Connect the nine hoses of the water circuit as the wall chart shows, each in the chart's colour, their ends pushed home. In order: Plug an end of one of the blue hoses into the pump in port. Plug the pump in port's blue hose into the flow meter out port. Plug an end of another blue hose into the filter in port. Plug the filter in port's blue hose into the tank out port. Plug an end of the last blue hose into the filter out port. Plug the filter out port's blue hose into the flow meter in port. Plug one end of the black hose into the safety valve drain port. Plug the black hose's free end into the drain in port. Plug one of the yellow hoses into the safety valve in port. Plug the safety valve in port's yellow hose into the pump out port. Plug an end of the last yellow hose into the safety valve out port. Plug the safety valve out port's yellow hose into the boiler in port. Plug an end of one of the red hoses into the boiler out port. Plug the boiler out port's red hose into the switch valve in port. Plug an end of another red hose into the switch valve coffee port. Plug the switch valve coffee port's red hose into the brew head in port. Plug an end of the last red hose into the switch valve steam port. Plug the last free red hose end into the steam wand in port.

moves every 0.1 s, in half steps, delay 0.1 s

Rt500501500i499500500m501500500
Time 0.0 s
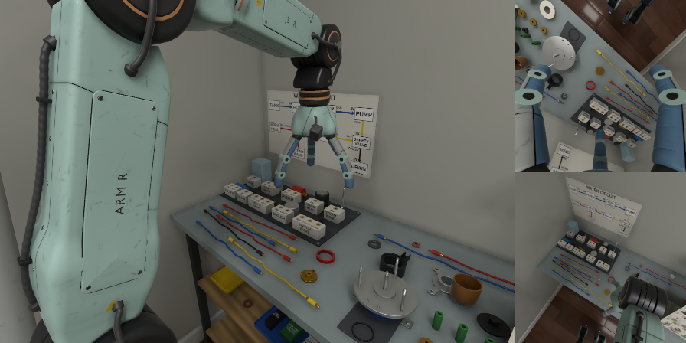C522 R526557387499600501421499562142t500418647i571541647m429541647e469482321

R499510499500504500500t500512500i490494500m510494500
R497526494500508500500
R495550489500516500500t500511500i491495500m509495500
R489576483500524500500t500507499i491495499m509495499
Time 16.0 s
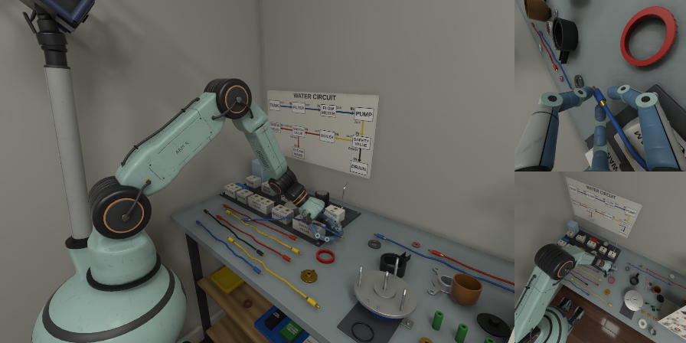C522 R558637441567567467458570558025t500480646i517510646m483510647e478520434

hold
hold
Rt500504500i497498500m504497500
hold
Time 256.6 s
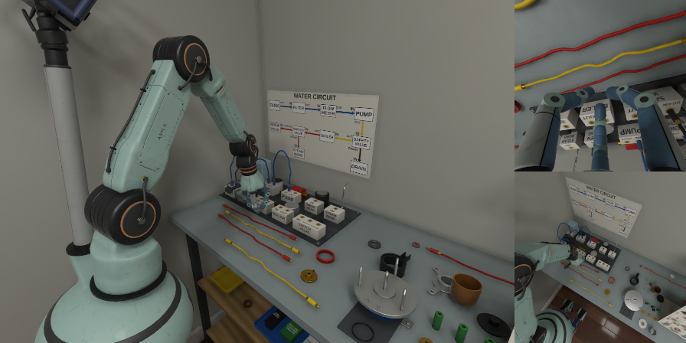C522 R495626470513599504504496600020t500482647i516509646m485509646e454495423

R567508408489468511500
R566508409493470512500
R562506417497472510500
R548504436498478509500
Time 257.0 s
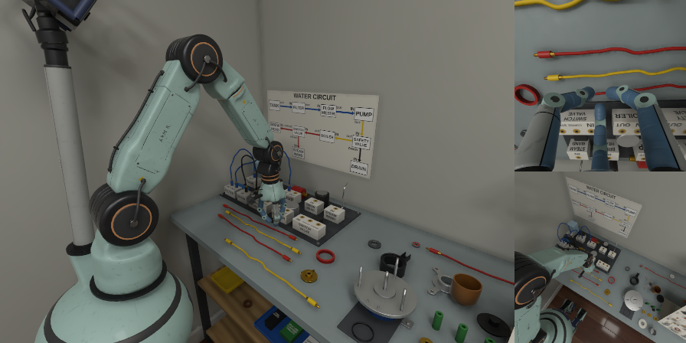C522 R509628450504600499482501598020t500482647i516509646m485509646e463496417

R530502458501486506500
R515502481
hold
R500500500
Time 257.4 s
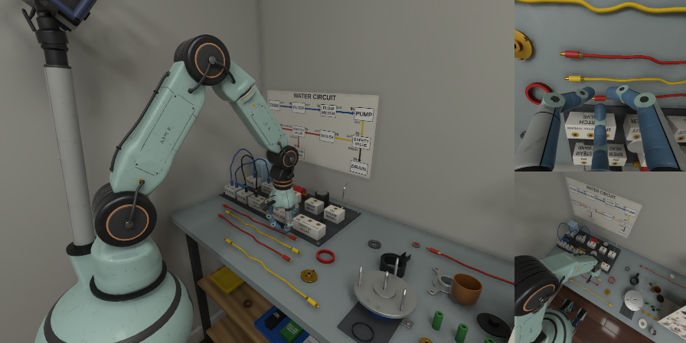C522 R515628442500600500473500596020t500482647i516509646m485509646e468497413

hold
R500502500
R500514497
R498530493
R497546490499498502500
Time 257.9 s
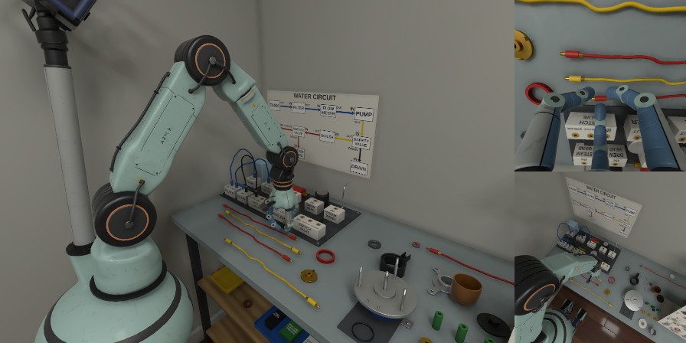C522 R515629442500600500473500596020t500482647i516509646m485509646e468498413

R499552492
R499550494
R500540497
R500528500
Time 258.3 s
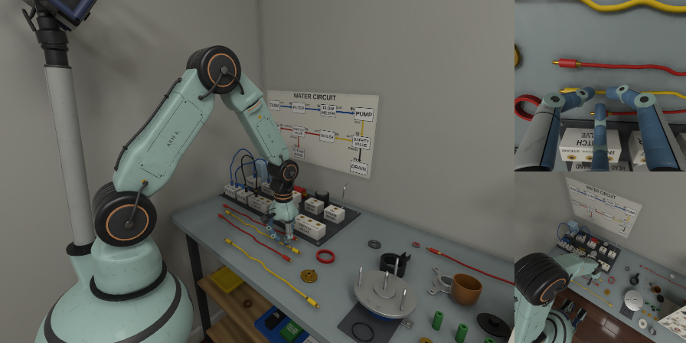C522 R514640440500600499473500596020t500482647i516509646m485509646e474503416

R500520500
R500510500
hold
Ri500500501m499500501
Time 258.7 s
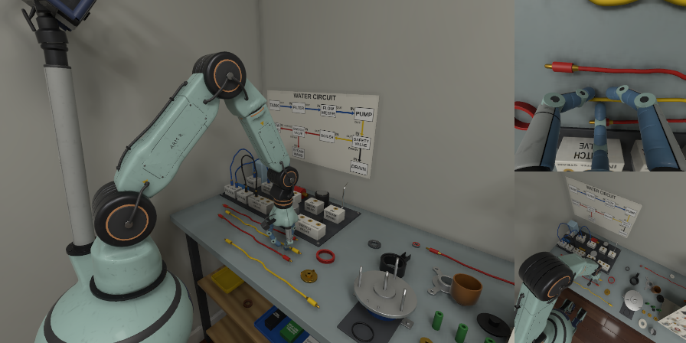C522 R514644440500600499473501596020t500482646i516509646m485509646e476506417

hold
Rt500504501i497498501m503498501
Rt500505500i496498500
Rt500505500i496498500m504498500
Rt500506500i495497500m505497500
R498506499t500505500
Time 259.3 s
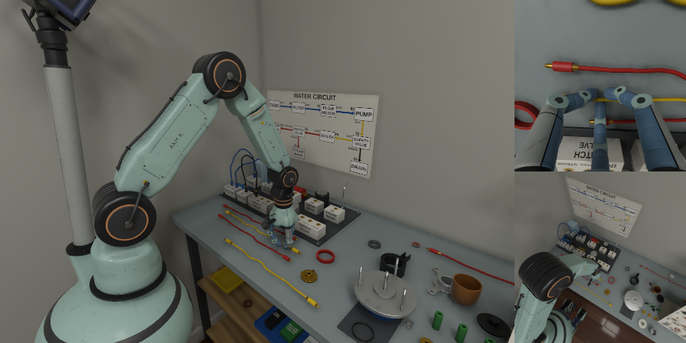C522 R515644440500600500473500596013t500487647i513507646m487508647e476506417

Rt500505500i496498500m504497500
Rt500507499i495497499m505496499
Rt500507499i494497499m506496499
Rt500503499
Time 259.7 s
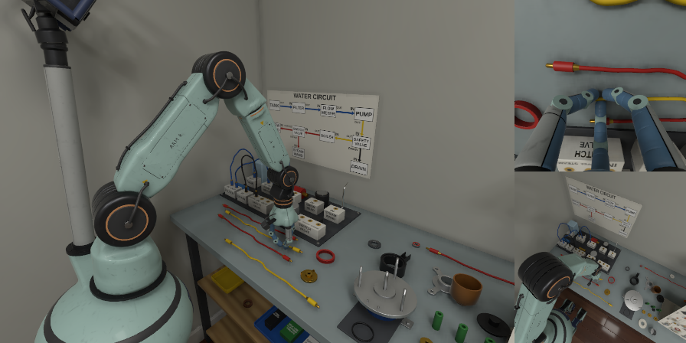C522 R515643440500600500473500596008t500489648i510506647m489507648e476505417

Rt500503498i497498498m503498498
Rt500512494i487493492m513492492
Rt500520489i478488485m523487485
R498504499t500525485i471484478m529483478
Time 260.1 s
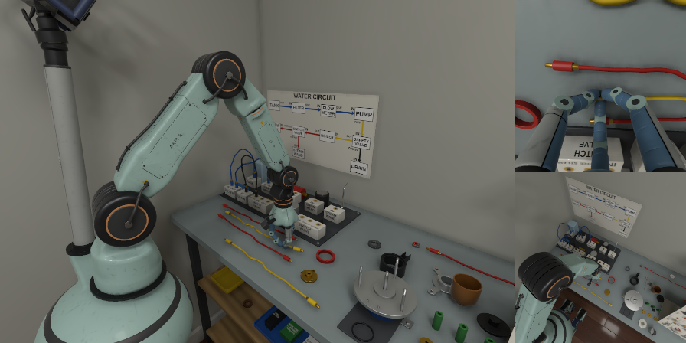C522 R515643440500600500473500596006t500491648i509505647m489506648e476505417

R498488499
R498466499i476488481
R498446499
R500436500
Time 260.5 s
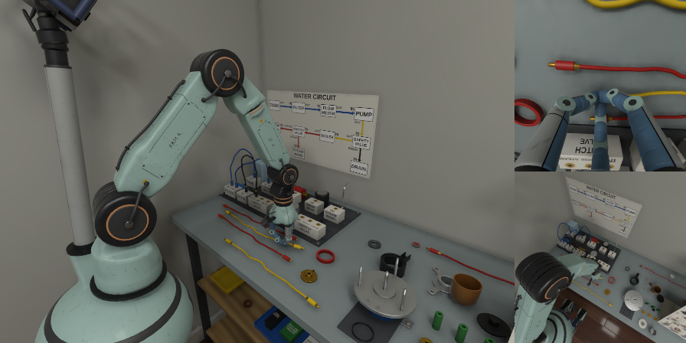C522 R514640440500600500473500596000t500494647i505501645m490507647e474503416

R500446500
R500460500
R500480500
hold
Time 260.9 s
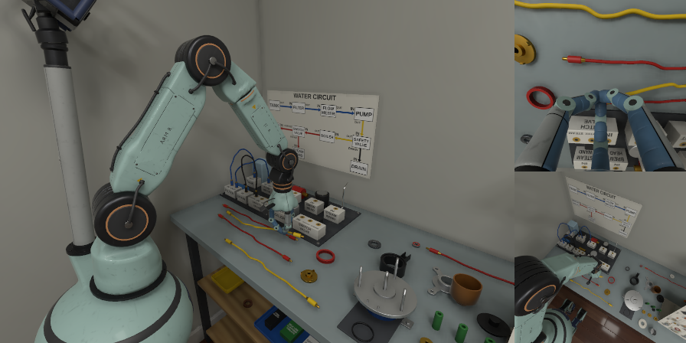C522 R514629440500600500473500596000t500494647i506501645m491507647e468497412

hold
hold
R512492507
R526484515
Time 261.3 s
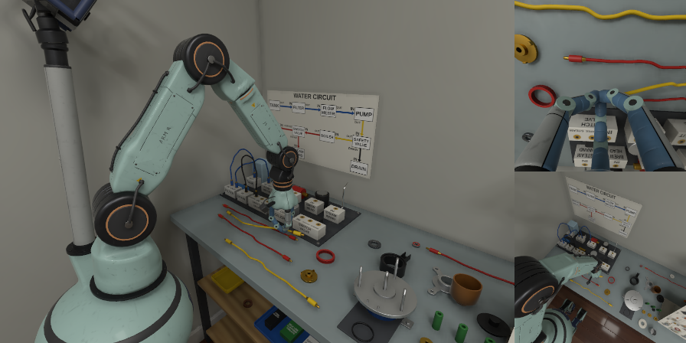C522 R514628440500600500473500596000t500494647i506501645m491507647e467497412

R547474527
R564466538500502500500
R574462542
R575466541
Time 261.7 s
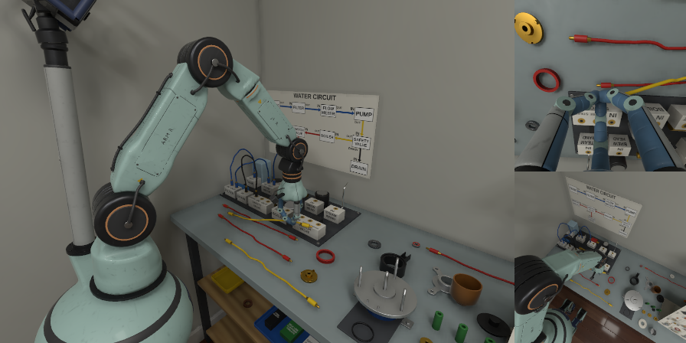C522 R524623445500600500473500596000t500494647i506501645m491507647e470499413

R572484525
R566508506
R558530487501500498500
R547542478
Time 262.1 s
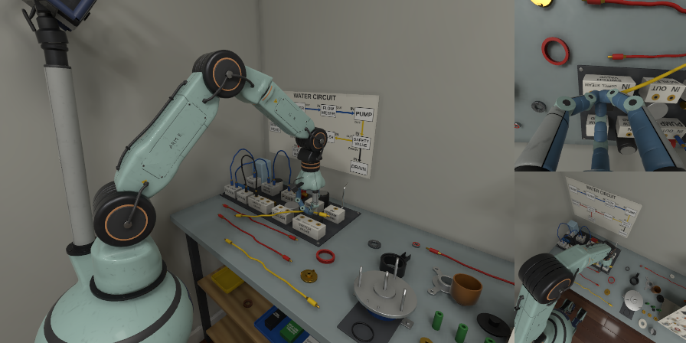C522 R539619451499600499473500596000t500494647i506501645m491507647e477506416

R534544479
R525538484
R515528491
R508518496t500522486
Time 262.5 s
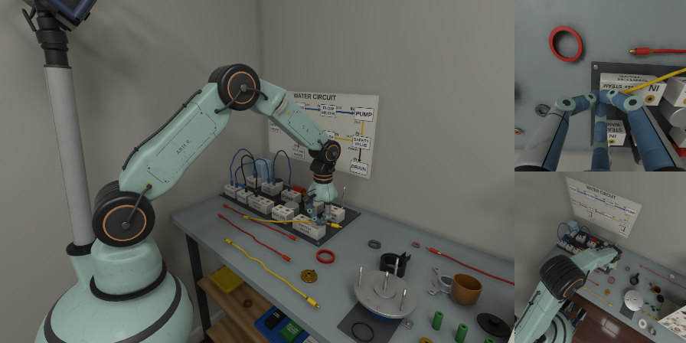C522 R547628446500600500473500596000t500494647i506501645m491507647e485513416

Rt500514491i484493488m520487486
R500502500t500499497i499502497m505496495
Rt500488500i510508501m494503499
Rt500487500i512510502m492504500
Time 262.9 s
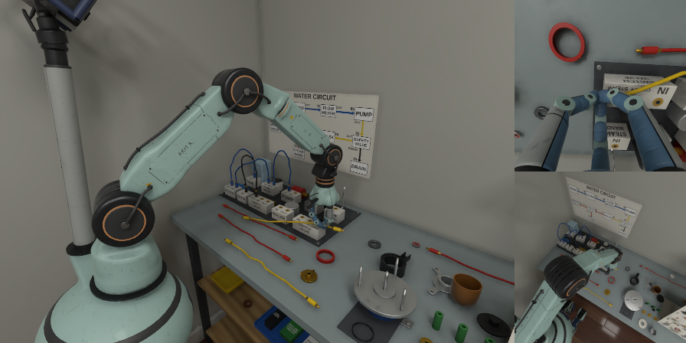C522 R548630446500600500473500596001t500493646i506501645m491507647e486514416

Rt500487501i513511503m491503500
Rt500494501i507506502m495502501
Rt500499500i502501500m498500500
R500496500i499499500
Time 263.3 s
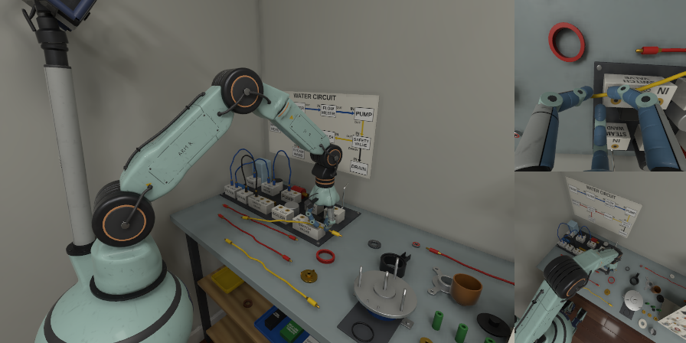C522 R548631446500600500473500596026t500479647i518511646m482510646e486514416

R500478500
R504460501t500501500m501500500
R528446504
R549446508
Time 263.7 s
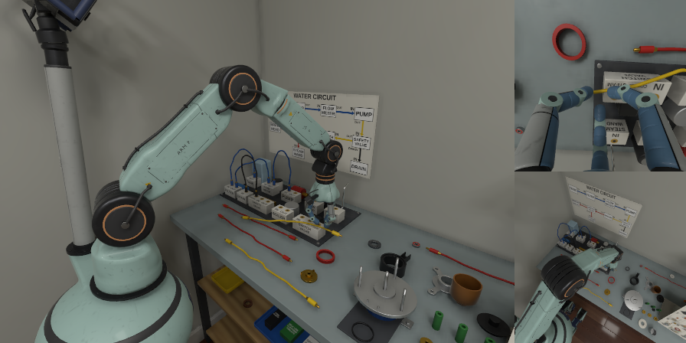C522 R549626446500600500473500596025t500480646i517510646m482510646e484512415

R538466507
hold
hold
R500500500
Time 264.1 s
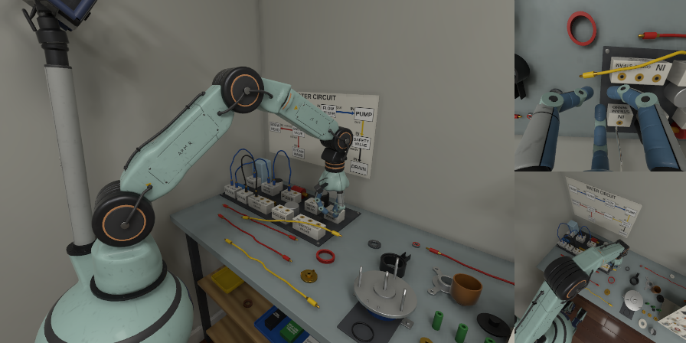C522 R556619447500600500473500596024t500480647i517510646m483510646e486514415

hold
R500502500498500499500
R500502500491500495500
R498504499481500488500
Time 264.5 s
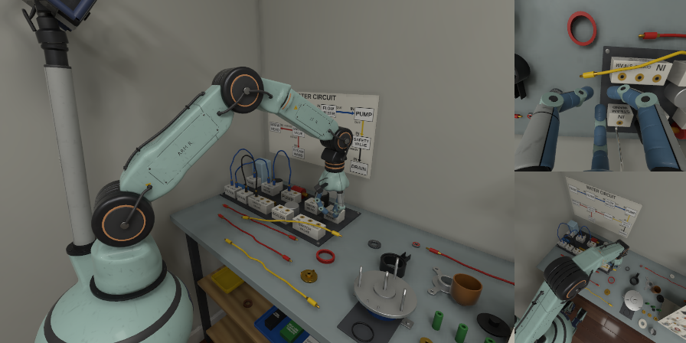C522 R556619447500600500473500596024t500480647i517510646m483510646e486514415

R497512495467498477500
R496516492457498467500
R495516494455494460500
R496518492457490454500
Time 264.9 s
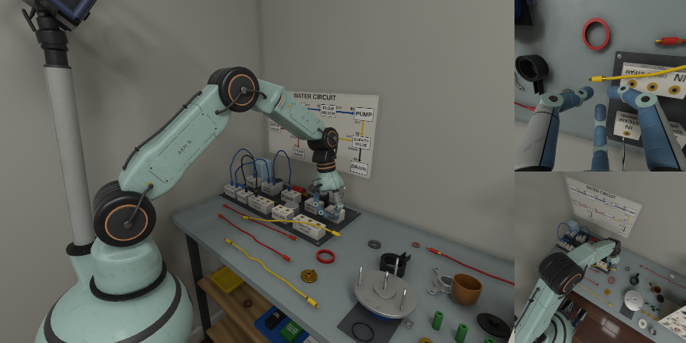C522 R556621445515596478474525593024t500480647i517510646m483510646e483514421

R496518492466484453500
R496520489472478455500
R494520488482474458500
R494520488491472463500
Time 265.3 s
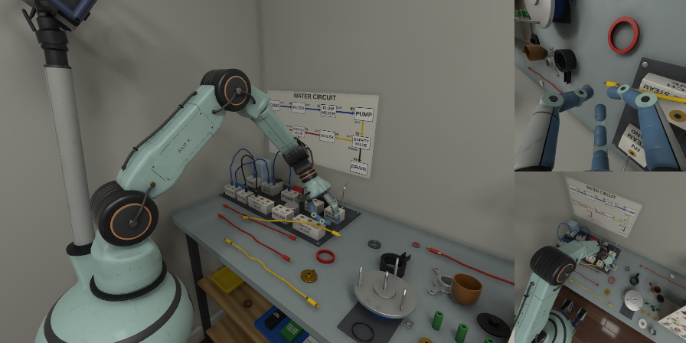C522 R556624442548577458479557580024t500480647i517510646m483510646e477515428

R495518486501470470500
R497518485507470475500
R498518486515472481500
R497520490520476488500
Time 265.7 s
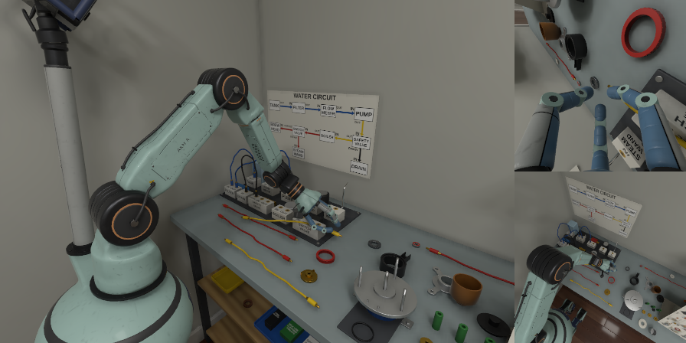C522 R555628439573562470477563574024t500480647i517510646m483510646e476514429

R497524500518482494500
R498524509512488497500
R500520513
R500514513503498500500
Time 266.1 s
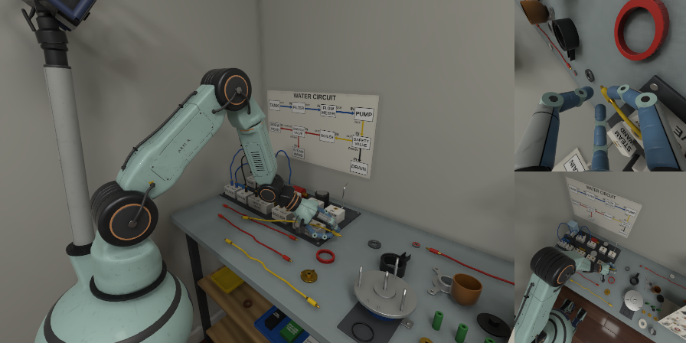C522 R555633440579559488470556578024t500480647i517510646m483510646e478514427

hold
hold
hold
R503504500496498502500
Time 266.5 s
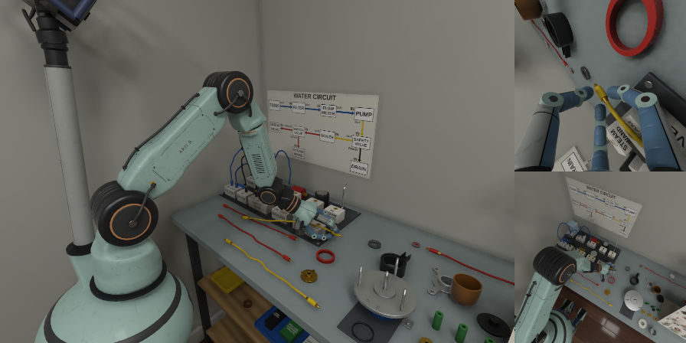C522 R555634441580559489470555578024t500480647i517510646m483510646e479516428

R504510501490498503500
R507512501490500503500
R507510501490500503500
hold
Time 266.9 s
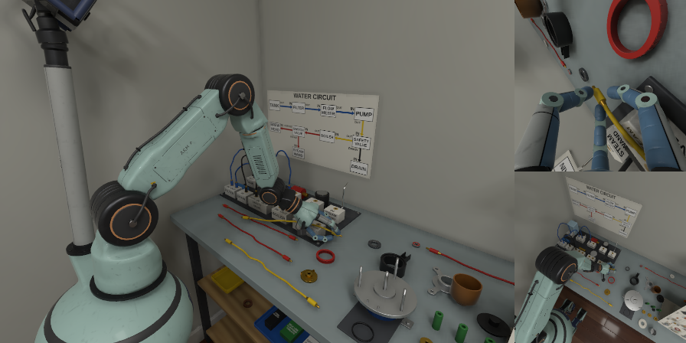C522 R556636441579560486468559574024t500480647i517510646m483510646e480518429

hold
hold
Rt500505500i496498500m504497500
hold
Rt500505500i496498500
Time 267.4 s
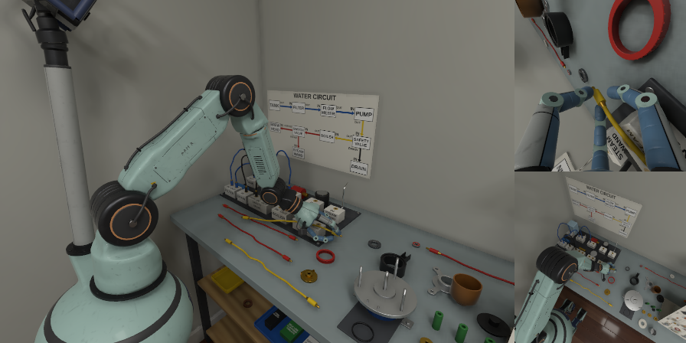C522 R556637441578560485468560573023t500481647i517510646m483510647e480518429

Rt500505500i496498500m504498500
Rt500505500i496498500m504498500
Rt500505500i496498500m504498500
Rt500504498i495497497m505497497
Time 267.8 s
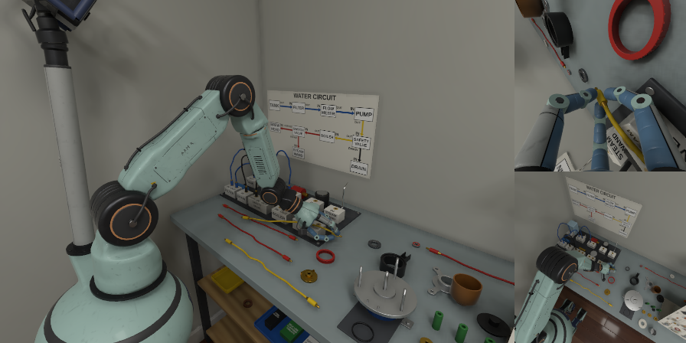C522 R556637441578560485468560573012t500487647i513508647m488507647e480518429

Rt500511493i485491490m515491490
Rt500518488i477486482m524486482
Rt500520487i475485481m525486481
Ri476486482
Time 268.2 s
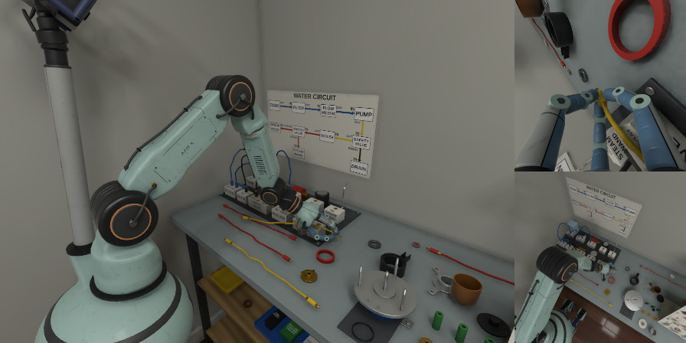C522 R556637441578560485468560573008t500489646i511506646m489505646e480518429

Rt500518489
hold
hold
hold
R498488496503500500500
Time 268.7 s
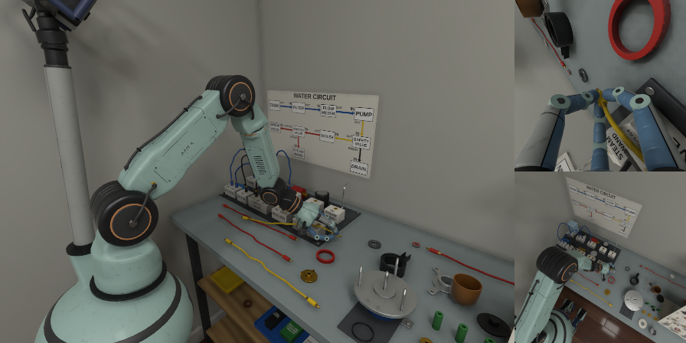C522 R556637441578560485468560573007t500490645i511506645m489505645e480518429

R495474494508502499500
R490456487524508498500
R487442485541516499500
R485436486554522502500m525488482
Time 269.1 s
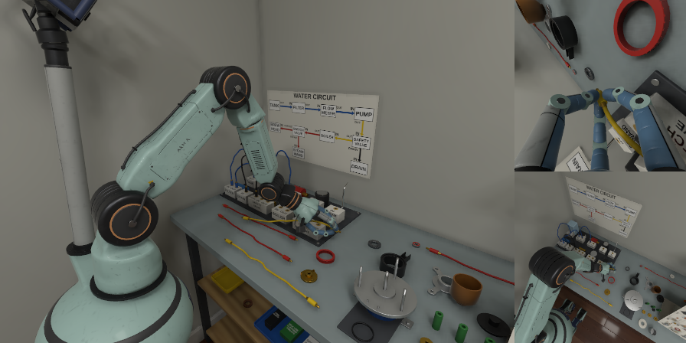C522 R555630439579561490472550582007t500490645i511506645m489505645e478513426

R486440489559526503500
R491448493544528502500
R494458498524526501500
R500466500502526504500
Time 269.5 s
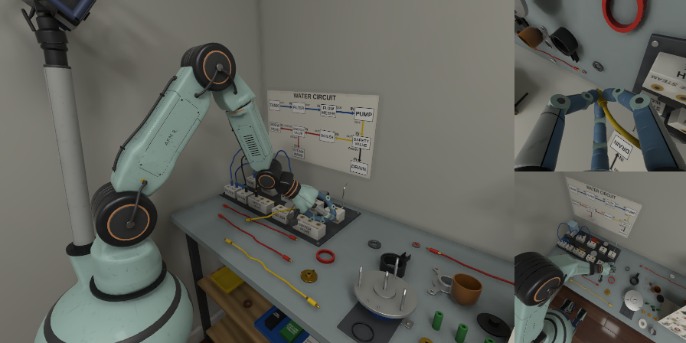C522 R552617438577564497490517598007t500490645i511506645m490506645e470501417

R503474500487524507500i475487482
R503478500483524515500
R501480498487524523500
R502480497495526529500
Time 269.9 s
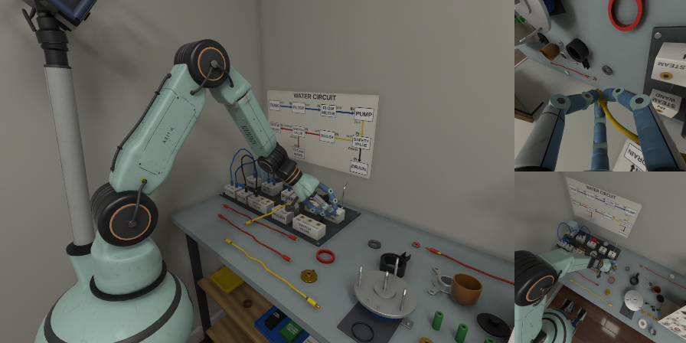C522 R553612437570569479505524597007t500490645i511506645m490506645e467499417

R502480497501524534500
R501480496510520539500
R502480494519516540500
R502478494529512541500
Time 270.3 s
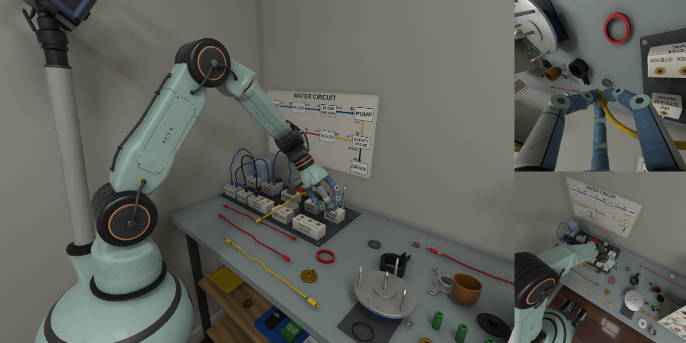C522 R552607436546585473515523596007t500490645i511506645m490506645e468499416

R502478494538508542500
R501480493545504540500
R499482494550500534500
R492482501550492527500
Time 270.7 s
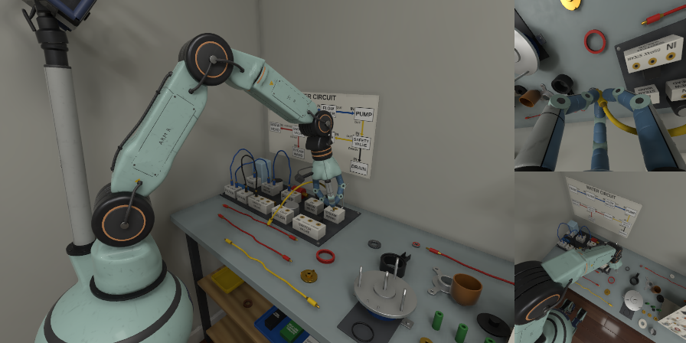C522 R552603436518598499516498599007t500490645i511506645m490506645e471497408

R480482512545486520500
R458484538532474515500
R436486562517460511500
R424488578505450509500
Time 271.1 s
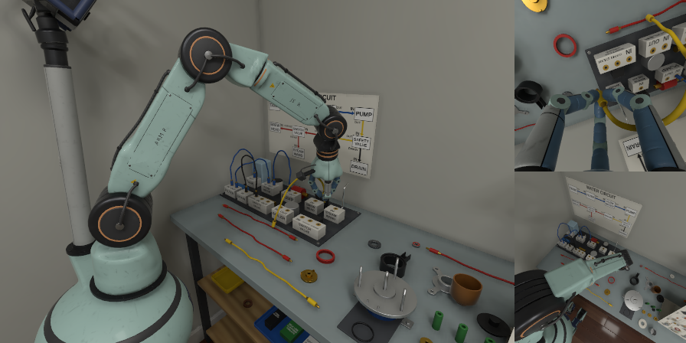C522 R546599442503596527503473596007t500490645i511506645m490506645e471496402

R418490586501446506500i475488482m525489482
R416490584499446504500
R416488584499444504500
R415486586502442504500
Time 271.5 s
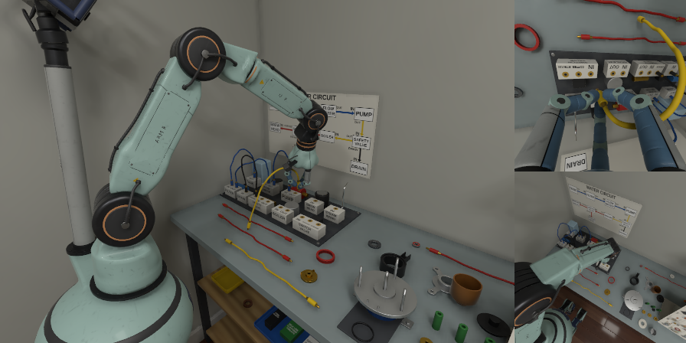C522 R527596461489596526466472590007t500490645i511506645m490506645e467495407

R416490584503442502500
R423500582503448502500
R433518580502458504500
R455548571503474502500
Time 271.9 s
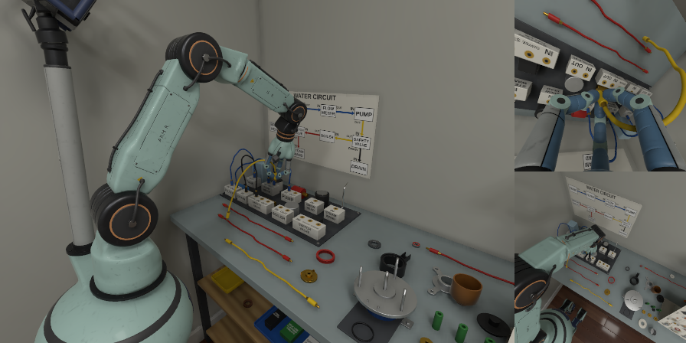C522 R510596479478595520434470569007t500490645i511506645m490506645e463496415

R471574566502486501500
R482584559502494501500
R484580556
R482562552
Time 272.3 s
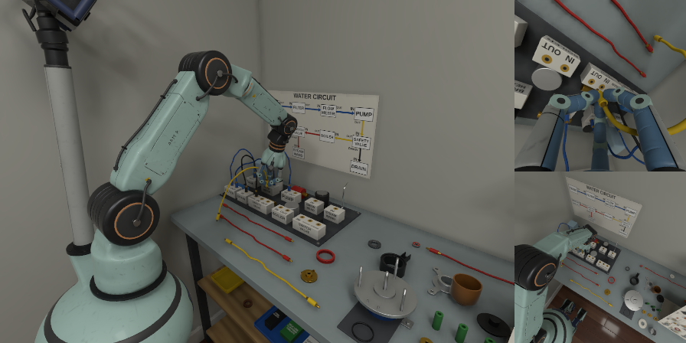C522 R503611493475595518428469562007t500490645i511506645m490506645e467504426

R480544548
R482532542
R483526538
R488516529
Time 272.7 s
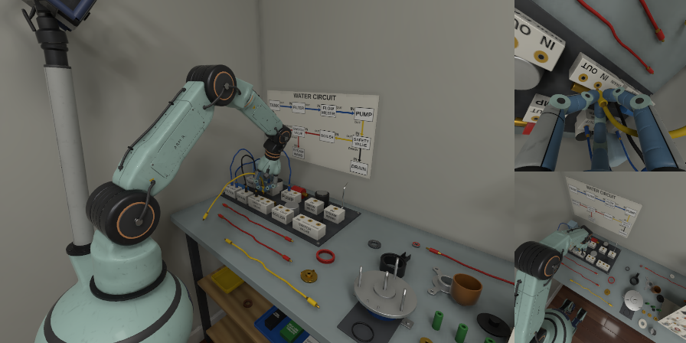C522 R499620503475595519428469562007t500490645i511506645m490506645e468512434

R491510518
R497504508
R499502502
hold
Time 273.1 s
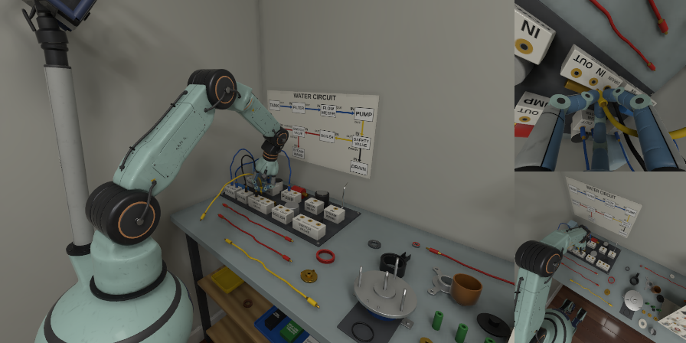C522 R497622506475595519428469562007t500490645i511506645m490506645e468514437

Rt500517490i474488481m526489482
R500502500t500518489i473488480m527489481
R501510498500502500500i472487479m528488480
R502520497
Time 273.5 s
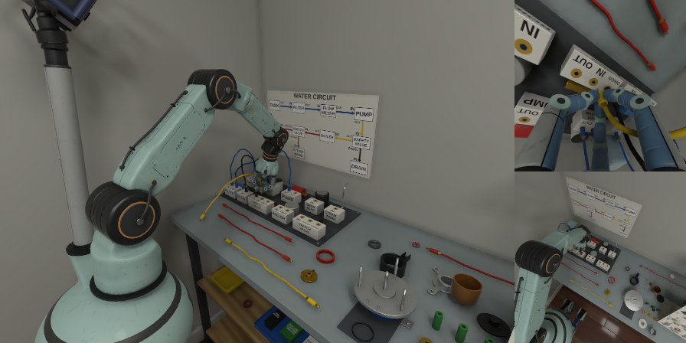C522 R497623506475595519428469562007t500490645i511507645m490506645e468514437

R502522497500502500500
R501520498500502500500
R500514500
R500508503
